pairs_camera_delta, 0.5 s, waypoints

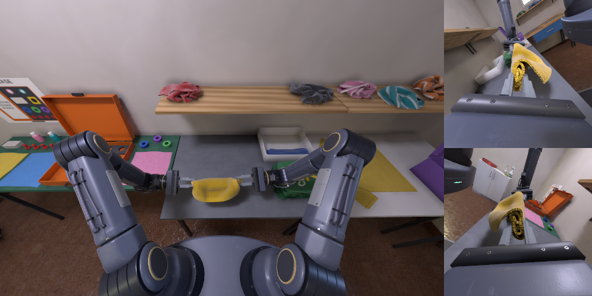R 77 156 703, -99 11 4, -10 -99 12, 21. L -135 163 698, 99 4 11, -3 99 -12, 17. Base. Head 0 48. Camera 773, 0 -67 -74

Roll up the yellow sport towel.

R: position x=+0 y=-4 z=+4 rotation rx=+9.3 ry=-0.9 rz=-0.2 grip=-2 | L: position x=+0 y=-4 z=+4 rotation rx=+9.2 ry=+0.3 rz=+1.1 grip=-2 | base forward=+0 left=+0 turn_left=+0.0 | head pan=+0.1 tilt=+0.0
